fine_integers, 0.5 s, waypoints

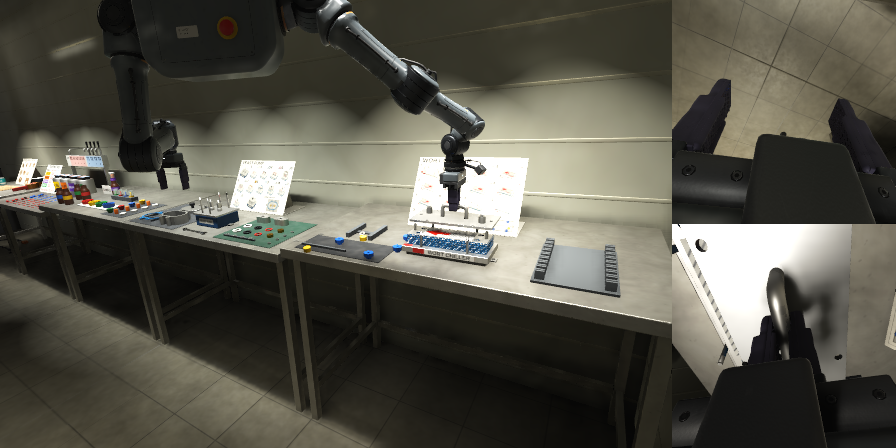R 196 -651 150, 1 -1 -100, 85 -53 1, 14. L 341 361 260, 0 0 -100, -29 -96 0, 94. Base. Camera -1034 -328 505, 95 6 -30, 4 -100 -8
19616,-65098,15044,27368,15226,74,1353,34139,36143,25972,-31047,4672,30,9400,0,0,0

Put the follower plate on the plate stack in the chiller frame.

17903,-64120,15356,27401,15299,-41,26,34182,36104,25970,-31052,4674,27,9400,35,57,3
